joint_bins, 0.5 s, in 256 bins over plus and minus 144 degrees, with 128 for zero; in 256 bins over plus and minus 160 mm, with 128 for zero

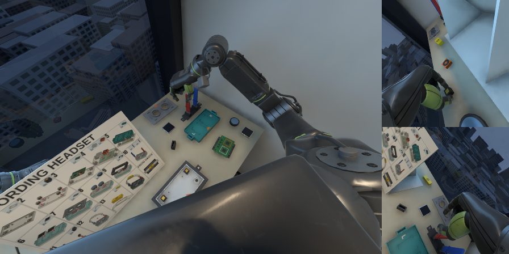R joints 47 36 -35 110 69 -86 -9, 463 -121 213, 0 -1 -100, 50 87 -1, 15, tips 15 26 124, 15 68 125, 6 43 74, -10 40 66, -22 39 60. L joints 47 80 -81 83 137 -43 -90, 388 429 20, 3 -4 -100, -51 86 -5, 7, tips 15 -31 125, 16 -63 126, 6 -43 75, -10 -40 67, -21 -39 60. Torso joints 448. Base. Head -20 58. Camera 87 -22 622, 50 -18 -85, -34 -94 0

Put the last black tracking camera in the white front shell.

128 128 128 128 128 128 128 39 128 128 128 128 128 128 128 128 128 128 128 128 128 128 128 128 128 128 128 128 128 128 0 129 124 126 129 133 126 128 128 126 128 128 125 128 128 126 128 128 128 128 128 128
